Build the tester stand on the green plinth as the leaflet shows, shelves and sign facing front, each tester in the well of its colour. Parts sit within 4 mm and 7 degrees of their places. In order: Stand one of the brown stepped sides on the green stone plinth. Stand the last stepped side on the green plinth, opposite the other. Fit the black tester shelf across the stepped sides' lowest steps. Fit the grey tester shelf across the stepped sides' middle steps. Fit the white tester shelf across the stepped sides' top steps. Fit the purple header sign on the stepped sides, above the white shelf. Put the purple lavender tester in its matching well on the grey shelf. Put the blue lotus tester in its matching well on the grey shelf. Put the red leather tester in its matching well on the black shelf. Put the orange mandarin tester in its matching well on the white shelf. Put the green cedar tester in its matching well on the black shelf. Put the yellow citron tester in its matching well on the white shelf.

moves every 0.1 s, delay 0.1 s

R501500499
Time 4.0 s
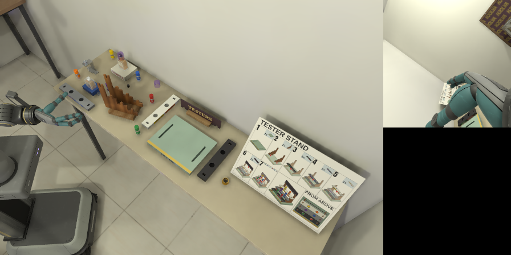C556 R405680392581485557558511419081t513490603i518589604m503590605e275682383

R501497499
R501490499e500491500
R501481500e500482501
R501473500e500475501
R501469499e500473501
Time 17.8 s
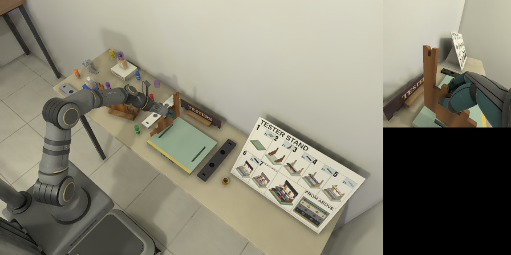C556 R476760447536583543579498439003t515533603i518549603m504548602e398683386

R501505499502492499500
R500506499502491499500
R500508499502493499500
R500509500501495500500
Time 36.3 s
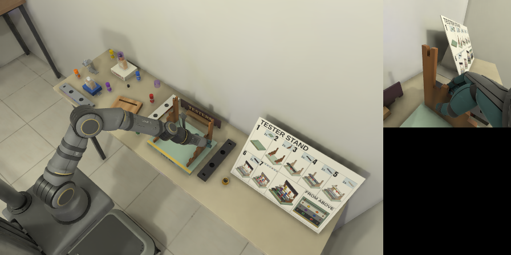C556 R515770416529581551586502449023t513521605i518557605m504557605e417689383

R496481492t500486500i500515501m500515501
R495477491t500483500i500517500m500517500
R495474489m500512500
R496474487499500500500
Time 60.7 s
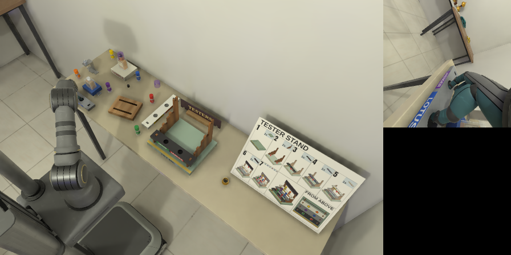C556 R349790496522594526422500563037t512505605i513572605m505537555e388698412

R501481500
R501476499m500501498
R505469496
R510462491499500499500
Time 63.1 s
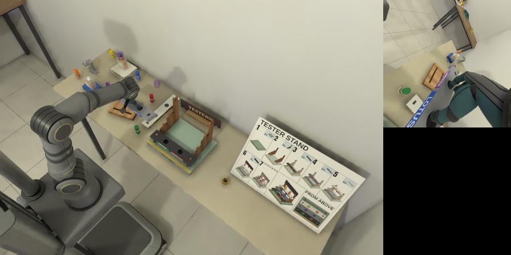C556 R444744443532594513427515566037t514505605i513572605m505538553e407666363

R571511467505497503500
R570514467505497504500
R569518468506497504500
R566522469506497504500
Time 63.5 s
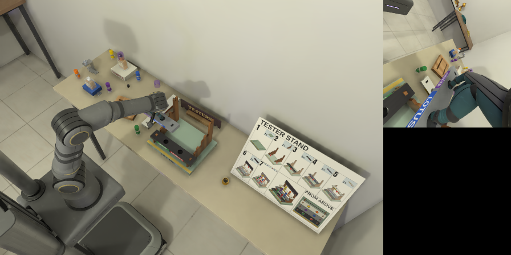C556 R468748432527594520424508564037t514505604i513572605m505538553e421670363

R559527473505497504500
R550530477504497503500
R535529483503498502500
R521525490
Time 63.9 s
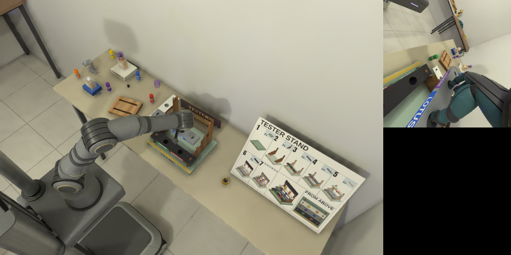C556 R486758424522594526421501562037t514505604i513572605m505538553e437680362

R510516495
R503508498t500522498
hold
R500500500
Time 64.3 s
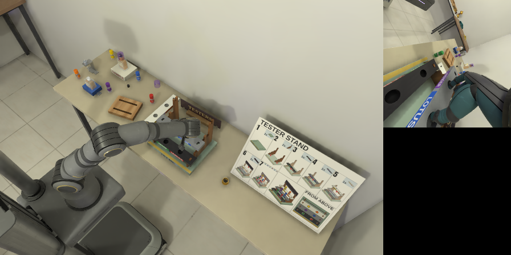C556 R488762423521594527421500562037t513505604i513572605m505538553e440682361

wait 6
R499499500
hold
hold
hold
R500501500500499502500
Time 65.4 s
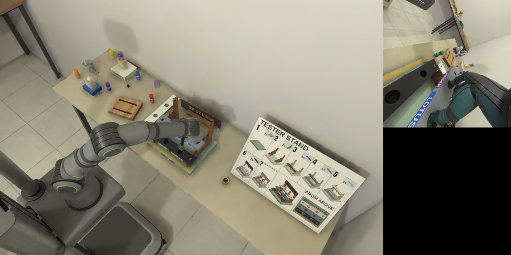C556 R488762423521594527421500562037t513505605i513572605m505538553e440682361

R500502499500499504500
R500504499500499504500
R499505499500499504500
R499505499
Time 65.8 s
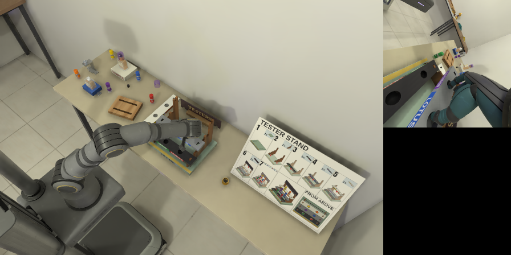C556 R487764423517595527421497561037t513505604i513572605m505538553e441684362

hold
hold
hold
hold
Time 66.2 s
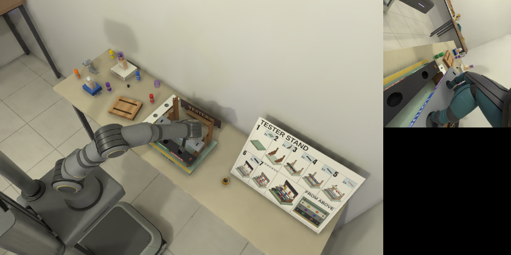C556 R487764422517595527421497561037t512505604i513572605m505538553e442684362

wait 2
R501500501499500502500
R501500501496500504500
R501500502494500506500
R501500502492500507500
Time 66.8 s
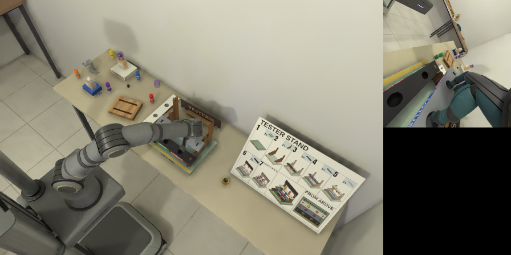C556 R487764422514596523421497561037t512505604i513572605m505538553e443685363

R502500502491500507500
R502500502491501507500
R502500502492501507500
R502501502492501507500
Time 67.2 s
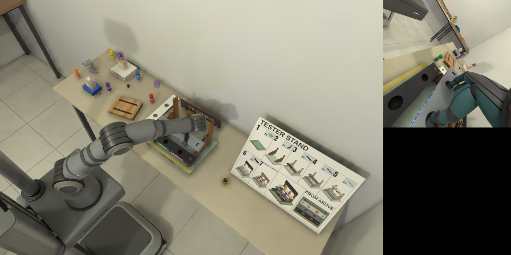C556 R488764423506599512422497562037t512505604i513572605m505538553e445688367

R502502502492501506500
R501502502493500506500t503522498
R501502501
hold
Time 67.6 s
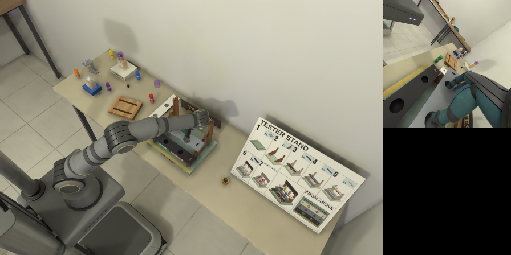C556 R488764423501600504422498563037t512505604i513572605m505538553e446691370

hold
hold
hold
hold
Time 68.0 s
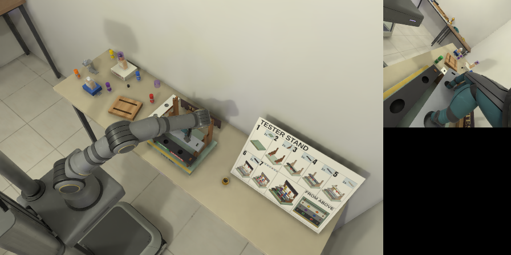C556 R488765423501600504422498563037t512505604i513572605m505538553e447692370

hold
R501500501499500503500
R501500501496500505500
R501501501494500507500
R501501502493500508500
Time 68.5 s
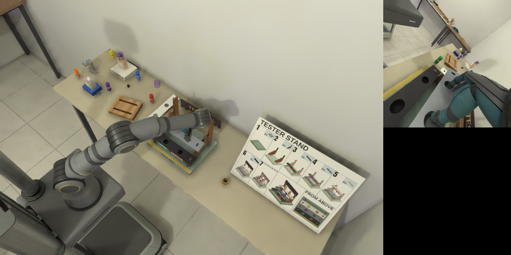C556 R488764423499600501422498563037t512505604i513572605m505538553e448694371

R502501502493501509500
R502501502492501509500
R502501502492500509500
R502501502492500509500
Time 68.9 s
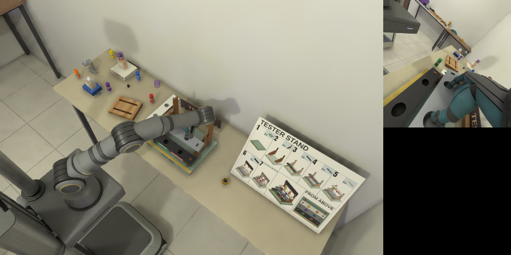C556 R488764423490599492423497563037t513505604i514572605m505538553e450700375

R501501502493500508500
R501501501494500507500
R501501501496500505500
hold
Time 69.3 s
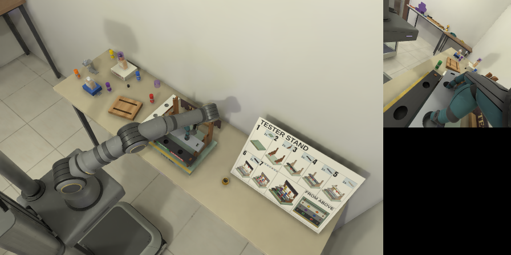C556 R488764423483597483423497563037t513505605i514572605m505538553e452708379

hold
hold
hold
hold
hold
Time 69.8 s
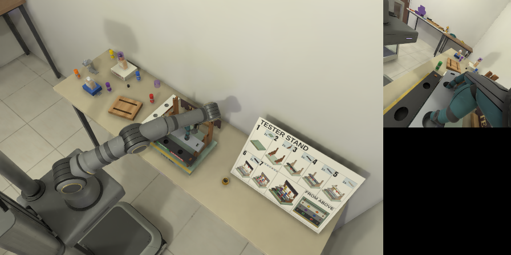C556 R488765423481597482423497563037t514505605i514572605m505538553e453709379

R501501501499501503500
R500501503496500505500
R498501506493498507500e507546514
R499501502492500508500e505553513
R501502498
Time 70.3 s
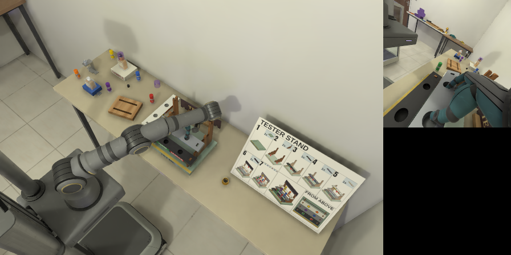C556 R488764425478595476422497562038t515504605i514571605m505538553e454720383

hold
R501502497499502502500
R500500499
hold
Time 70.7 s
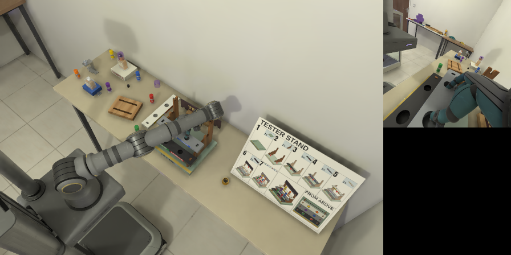C556 R488765423473593474423496564037t514505605i513572605m505538553e454725384

hold
hold
hold
R499500499500499500500
R499502499
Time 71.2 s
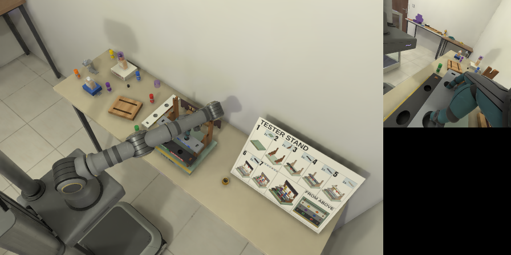C556 R488765424473593474423496564037t514505605i513572605m505538553e454725384

R500504499500499500500
R500506499
R500507500
R501507500502499499500
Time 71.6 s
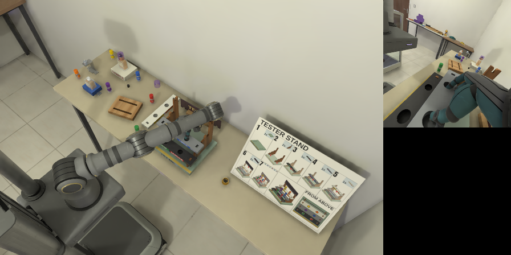C556 R488767423474593473423497563038t515504605i513572605m505538553e455725383

R500508499505500497500
R499509498508500495500
R501499500500500501500t496523498
hold
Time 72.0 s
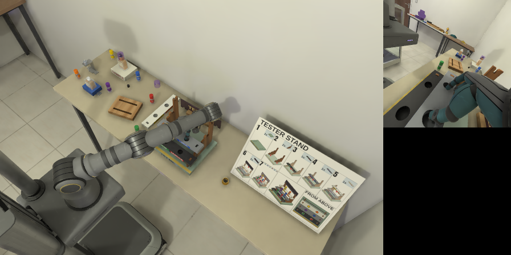C556 R489767424477594476422497563034t514507605i513569605m505538553e456718379

R501499501496500503500
Rt502522497i501478497
hold
hold
